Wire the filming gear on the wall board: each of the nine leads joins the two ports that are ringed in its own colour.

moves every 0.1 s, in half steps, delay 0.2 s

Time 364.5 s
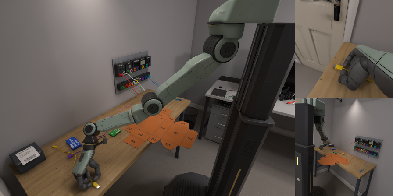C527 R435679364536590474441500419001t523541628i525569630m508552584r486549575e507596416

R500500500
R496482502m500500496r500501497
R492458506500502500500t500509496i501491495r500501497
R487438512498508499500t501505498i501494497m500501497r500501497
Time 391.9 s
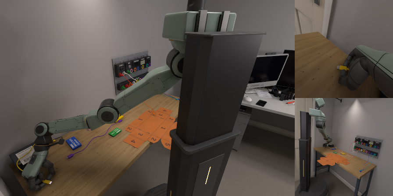C527 R378679366519598493465500406002t523540627i525569629m508552588r486549578e455601406

Rt503528484i505475484m500500496r500500497
Ri505476485m500500496r500500497
Rm500500496r500501497
R501504498i505475484m500500496r500501497
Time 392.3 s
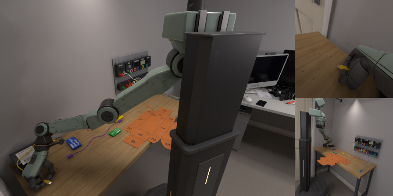C527 R378679367519598493465500406001t523541627i525569629m508552583r486549574e455600406

R497486500
R493462502498502499500m500500497r500501497
R490438505498508496500t504526484i505476484m500501497r500501497
R495426509498516493500t503523487i504479487m500501497r500501497
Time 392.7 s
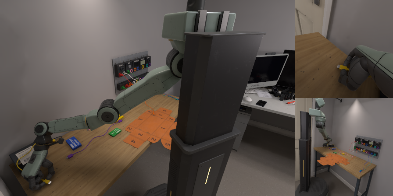C527 R377675366520598492465500407001t523541628i525569629m508552578r486550570e456602406

R499420510495526490500t502520489i503482490r500501498
R503418508492534488500t503522487i504480488m500501499r500502498
R504416511491538486500t503525485i504477485r500501499
R500410518488542484500t504527483i505475483
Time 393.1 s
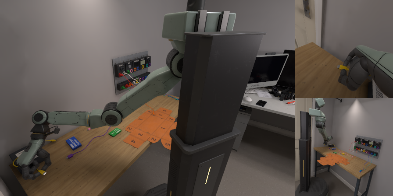C527 R377658368524596485448500415001t523541628i525569630m508554575r486552567e461608408

R494402529484546481500t504528483r500500501
R488402538483546483500
R480406544482544484500
R478410547481542486500
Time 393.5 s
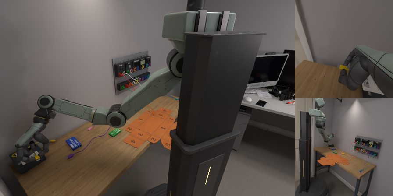C527 R376637373526590466422499437001t523541628i525569629m508554575r486552567e464611413

R475410550478542489500
R475412550477542490500
R475412550478542492500
R479410548478540494500
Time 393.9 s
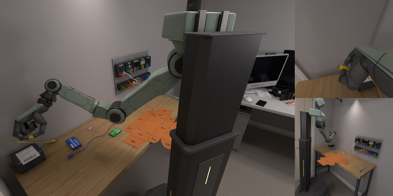C527 R370616383520581445406499466001t523541628i525569629m508554575r486552567e463610420

R483410547477540496500
R489410546476540497500
R493408544476538500500
R500408543476536500500
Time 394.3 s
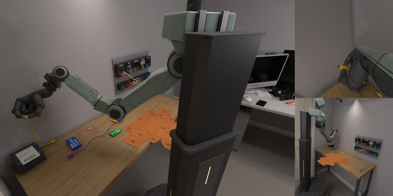C527 R365596393502569428400500497001t523541628i525569629m508554575r486552567e463609425

R503408542475536502500
R504410538478534504500
R505418534479530506500
R505436525483524504500
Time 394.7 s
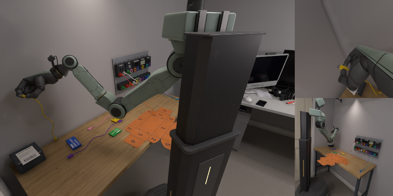C527 R364575402480555419403500524001t523541628i525569629m508554575r486552567e464609429

R503458518489516504500
R501480508
R500496503499502502500t503525484i505477485
R500500500t502522487i504480488m500501498r500501498
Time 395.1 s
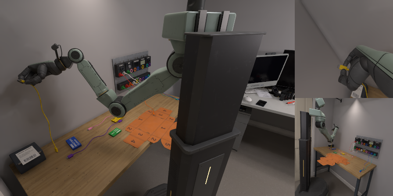C527 R364564406468547418407500537001t523541628i525569629m508554575r486552567e464609431

Rt502518490i503484491m500501497r500501497
Rt501514493i502487494m500501498
Rt501512494i501489495m500500501r499500500
Ri501488494r500500501
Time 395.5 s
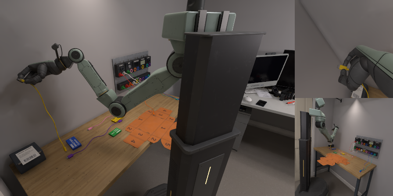C527 R364564406467547418407500537002t523541628i526569630m508555573r486553565e464609430

hold
hold
hold
R506500505
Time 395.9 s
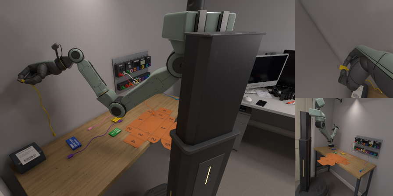C527 R364564406467547418407500537003t523540628i525569630m508555574r486553566e464609430

R512500510497502500500
R517500517496504502500t502513494m500499501r500499501
R523500522496504502500
R530500529495504503500
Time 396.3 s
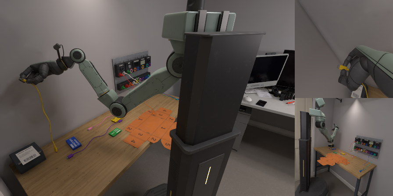C527 R366564408466545418408500539003t523540628i525569630m508555575r486552566e466610432

R536500534493504502500
R543500542492506503500
R549500548490508505500t501514493i502487493
R555502553490508505500
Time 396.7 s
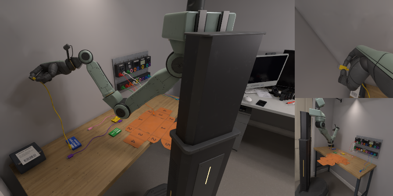C527 R374564416461540417409500542002t523540628i525569630m508554575r486552567e472615435

R561500558490508505500t502517491i503484491
R568500565490510505500t503520489i504481488
R573500569490510505500t503523487i505479486
R576500571490510505500t503526485i505477484
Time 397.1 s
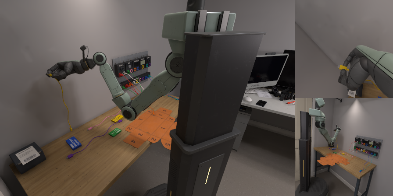C527 R387564429453532418413500549002t523540628i525569630m508554575r486552567e482622441

R576500571490510505500t504528482i506475482
R576500571490508505500
R577500570493508505500
R577502570495508503500
